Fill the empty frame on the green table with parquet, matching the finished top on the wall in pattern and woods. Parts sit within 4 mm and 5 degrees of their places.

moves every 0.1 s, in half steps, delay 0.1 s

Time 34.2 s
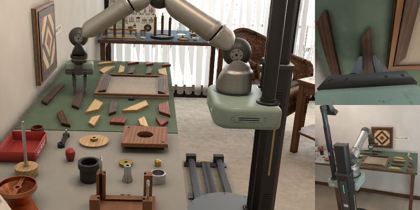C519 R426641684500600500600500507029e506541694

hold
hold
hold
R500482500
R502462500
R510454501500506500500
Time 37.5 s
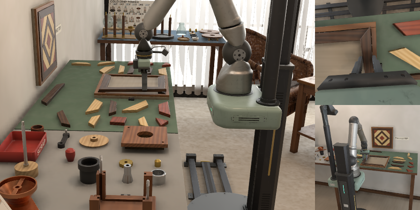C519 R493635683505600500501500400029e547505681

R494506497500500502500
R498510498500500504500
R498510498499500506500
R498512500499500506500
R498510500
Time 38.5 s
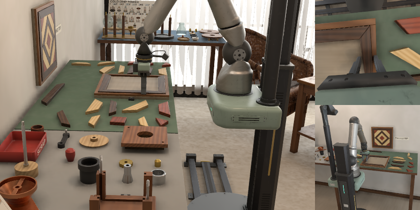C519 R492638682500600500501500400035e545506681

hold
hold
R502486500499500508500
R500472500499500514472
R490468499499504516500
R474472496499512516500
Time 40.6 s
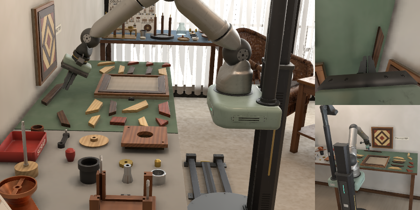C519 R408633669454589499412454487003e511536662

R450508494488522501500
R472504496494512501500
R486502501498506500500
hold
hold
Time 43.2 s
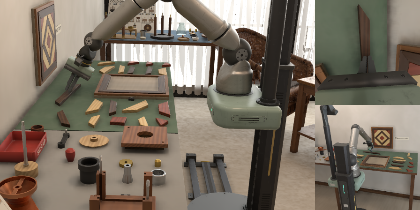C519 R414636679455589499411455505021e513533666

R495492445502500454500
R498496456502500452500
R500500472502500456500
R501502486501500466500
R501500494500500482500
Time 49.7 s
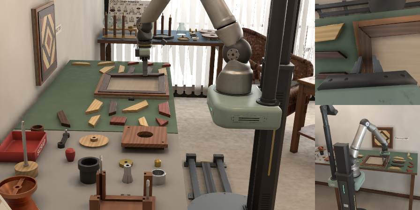C519 R492637745502600500501500400029e540512706

R500508502
R500504502500500502500
R502502502500500500510
R502500502500500500506
R500500500
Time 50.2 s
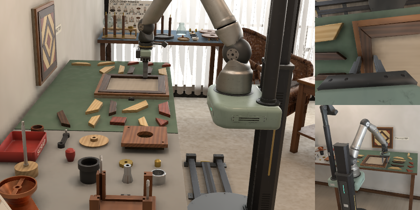C519 R492638745500600500501500400034e540512707

hold
hold
hold
R500486500
R500474502500500500513
R501468510500506500500
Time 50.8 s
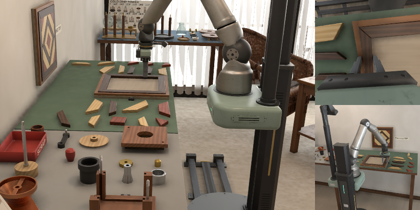C519 R492635745500600500501500400048e541511706

R500472524500512500500
R502482546500526500500
R504494569500540500500
R504498589500554500500
R505498603500566500500e469530533
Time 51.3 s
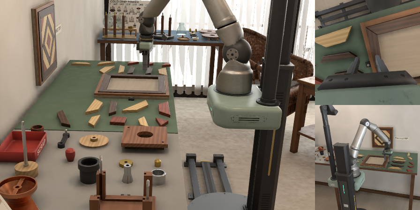C519 R493631758500600500476500403048e540513710

R505498609500570500500
R504500611500570500500
R506504613500570500500
R504506611500568500500
R505508609502568500500
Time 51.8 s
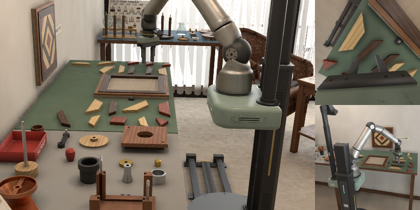C519 R494631791500600499417500445048e531526723

R505510609502568500500
R504512599500562500500
R505514587500554502500
R504510567502540502500
R502508546502528500500
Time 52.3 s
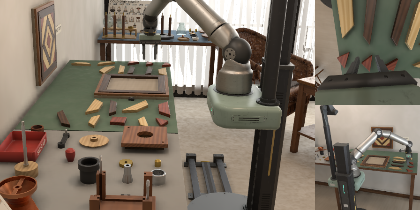C519 R496634816500600499400500496048e527542738

R500504526502516500500
R499502512500506500500
R500500504500502500500
hold
hold
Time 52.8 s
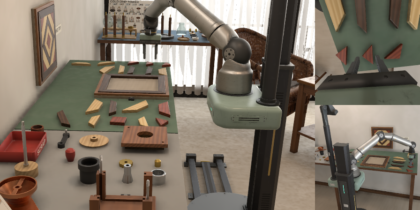C519 R496634820500600499400500504048e526546741

R500500500
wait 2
R500512502
R500524502
R500528502500498500500
R502524500
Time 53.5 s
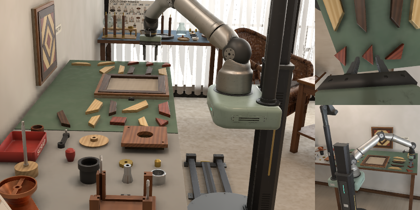C519 R496638820500600499400500504048e526547742

R502516500
R500508500
hold
hold
R500500500500500500460
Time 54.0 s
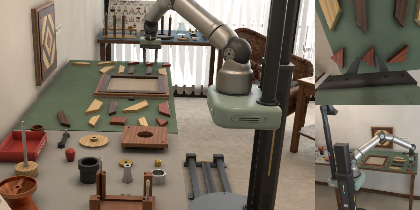C519 R496641820500600499400500503048e526548742

R500500500500500500460
R500500500500500500464
hold
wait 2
R500480500
R500462498
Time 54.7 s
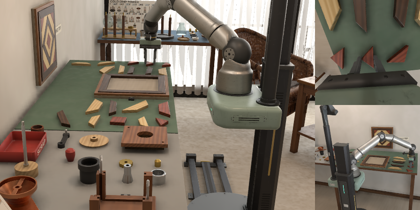C519 R496639820500600499400500503036e526548742

R501456488500498500500
R502462474500494500500
R504474450500486500500
R507488424500480500500
R509494400500472500500
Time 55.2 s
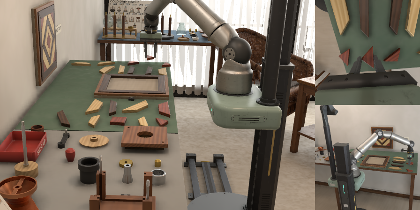C519 R497631812500600500400500495036e528536733

R512494385500466498500
R513496379500464498500
R511500378498464500500e524442428
R511502378498464500500
R511504376498466498500
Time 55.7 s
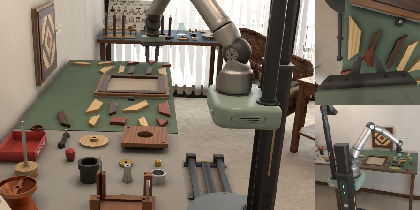C519 R499631780499600500407499463036e535518713

R513504379498466498500
R512506381500466500500
R510508388500468500500
R508508404498472500500
R506508428498478500500
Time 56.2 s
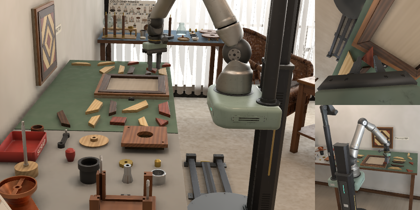C519 R503633745500600500425500434036e544508699

R506504450500486500500
R503502470500492500500
R501502486
hold
R500500498
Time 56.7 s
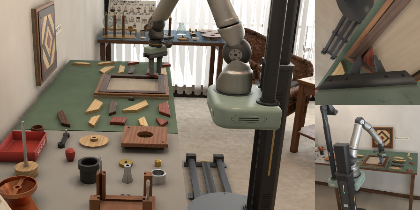C519 R503633738500600500430500429036e546507696

hold
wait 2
R500502500500498498500
R498506500504498496500
R498510498506500495500
R500512498507502493500
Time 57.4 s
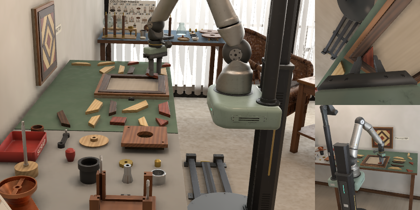C519 R503634737502600502430502428036e544507695

R500510500509500491500
R502510502507500493500
R504510504504500496500
R503508506
R502504502502500498500
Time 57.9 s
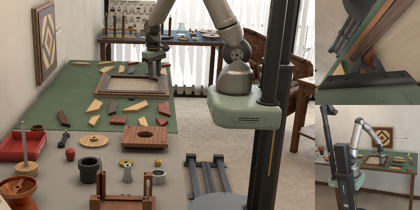C519 R504637738507599507430510429036e540509693

R500502500500500498510
R500500500500500500506
hold
hold
hold
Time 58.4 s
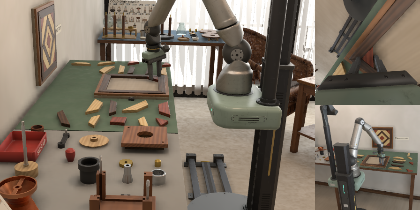C519 R504637738508599508431511429042e540509693

hold
R500488500
R500476502498500502505
R497470510496496504500
R490472521496490502500
R480484544496480502500
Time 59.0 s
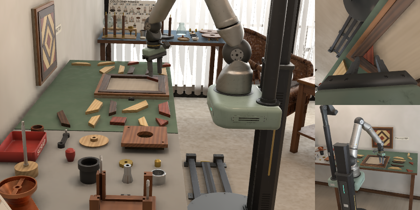C519 R503632740506600506432509427047e544507694

R474494566496468502500
R466498587496458500500
R459496601496450500500
R459498607496446502500
R459500607496446502500
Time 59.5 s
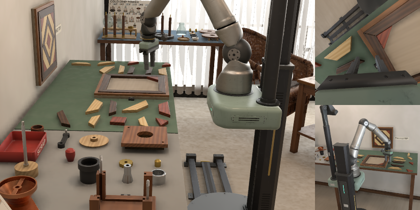C519 R494630762504600504464505407047e537515709

R459502607496446502500
R456504609496446502500
R458504609498446502500
R457506607498446504500
R457508607498446504500
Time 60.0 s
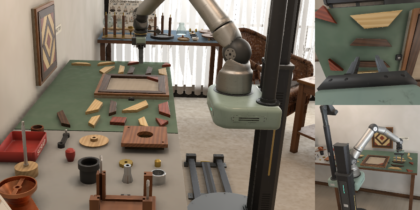C519 R483631792502600501515500401047e532531732

R459512607500448502500
R460512597500452502500
R465512585500458502500
R472510566502468502500
R480508544502478500500
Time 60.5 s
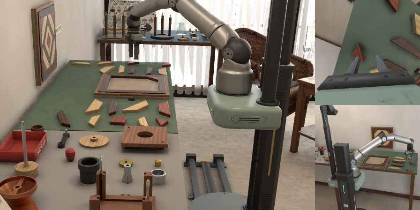C519 R473634818501600499557499418047e528559750

R490502523502488500500
R493504511502494500500
hold
hold
R500498500
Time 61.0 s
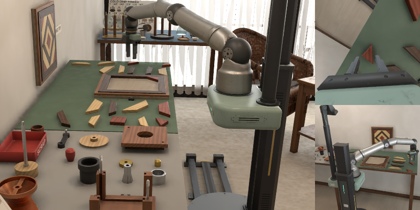C519 R471635823501600500564500423047e527566753

hold
hold
R500512500
R498524500
R498528500
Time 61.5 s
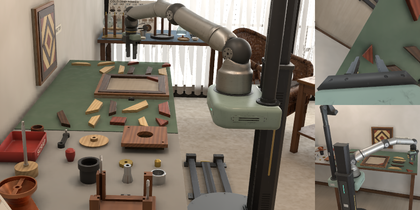C519 R471636823501600501564500423047e527567753

R500522500
R500516500
R500510500
hold
hold
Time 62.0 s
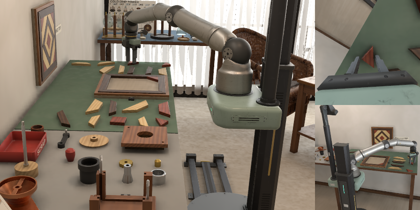C519 R470641823501600500564500423047e526568753

R500500502500500500460
R500500502500500500460
R500500500498500500464
hold
hold
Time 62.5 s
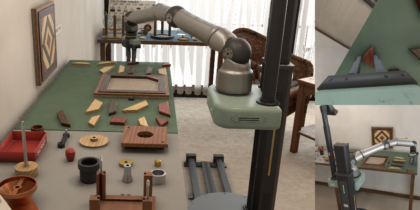C519 R470641823501600500564499423036e526569754

hold
R500482500
R500462498
R499454490
R496460478500498500500
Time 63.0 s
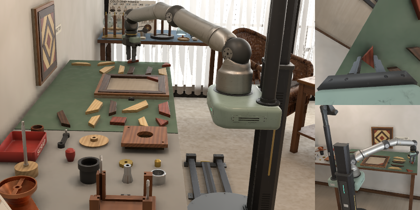C519 R470636823500600500564500423036e527565753

R492474455
R490490433500498500500
R486496410500496500500
R483494396500496500500
R481494390500496500500
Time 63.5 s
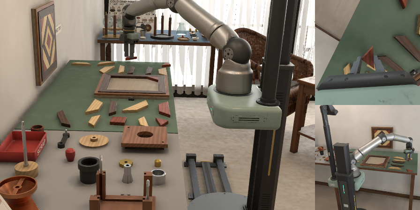C519 R467631805500600500566500425036e527544740

R483498392
R483500392498496500500
R481502392e493458439
R481502390500496498500e491462439
R481504390500496498500e497466446
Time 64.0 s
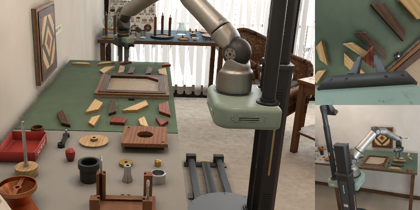C519 R462631775500600500568500427036e526530724

R483506392500496500500e497472448
R483506394500496500500
R484506402498496500500
R485508414498496500500
R488506435
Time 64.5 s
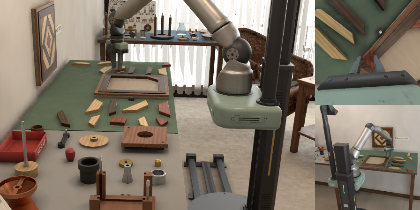C519 R458632746500600500571500430036e525524711

R492504453500498500500
R496502476
R499502488
hold
R500500498
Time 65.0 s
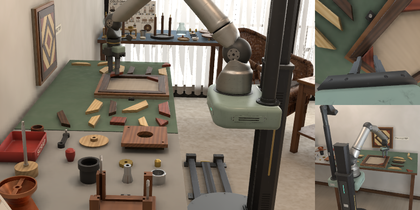C519 R456633737500600500572500430036e524523708

hold
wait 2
R500502500502500502500
R500506500504500504500
R500508500505500506500
R502510500507500507500
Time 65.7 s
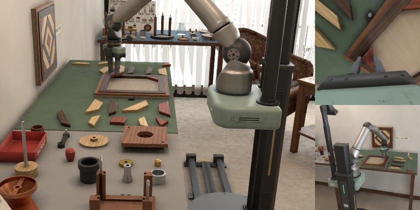C519 R456635737497600502572504430036e525523707

R502510500507500507500
R498510502507500507500
R496510504
R498508502502500502500
R498506502
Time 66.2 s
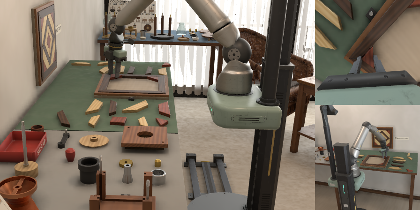C519 R456637737493599507571510431036e525522705

R500502500500500500510
R500500500500500500506
hold
hold
hold
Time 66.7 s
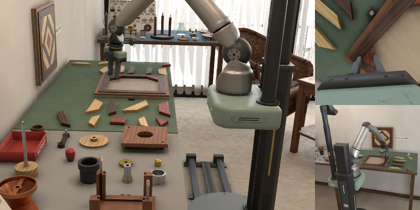C519 R456637737492599508571511431042e525522705

hold
hold
hold
R500488500
R500476502498500498505
R505470508
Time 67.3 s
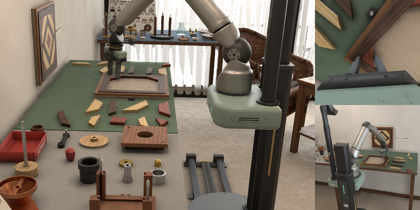C519 R456635737493599508571511431043e526521705

R514474519498498498500
R529482537498494496500
R544494554496490496500
R556498571496488498500
R567496584498486498500
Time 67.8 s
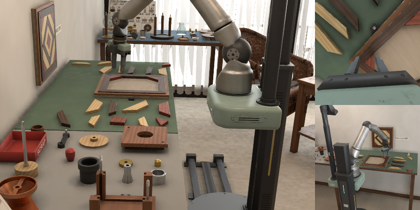C519 R463631747495600505575507435047e532519712

R571498588498486496500
R569500588498486496500
R569502588498484496500
R570500590498484498500
R570502590498486498500
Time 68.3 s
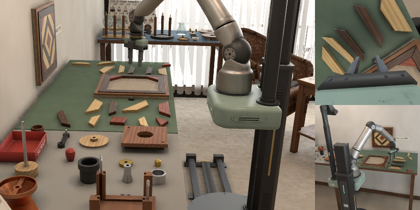C519 R485630774498600502585503447047e541519724

R571504588498486496500
R569506586498486496500
R569506588498486498500
R568506590500486500500
R569510586500486498500
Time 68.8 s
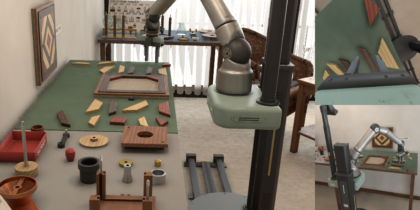C519 R502632796500600500591500458047e550524738

R563510580500486498500
R556510571500488500500
R544508554500492500500
R529506537502494500500
R514504519
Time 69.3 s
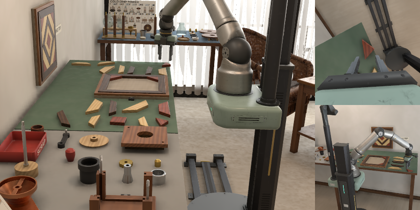C519 R518634816500600500595500469047e556530748

R507500511500498500500
hold
hold
hold
hold
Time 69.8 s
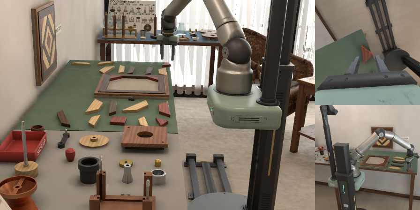C519 R519634817500600500595500470047e556530748

hold
R502514500
R502526500
R502528500
R500522500
R500514500
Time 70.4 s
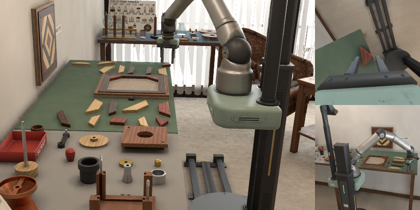C519 R519640817500600500595500470047e556532750

R500508500
hold
R500502500
R500500500500500500460
R500500500500500500460
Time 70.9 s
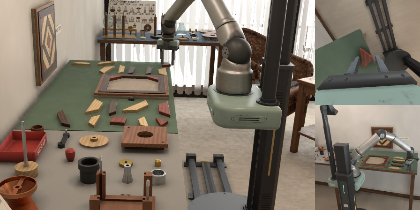C519 R519641817500600500595500470037e555533751

R500500500500500500464
hold
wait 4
R500482500
R500462500
R497454492500504500500
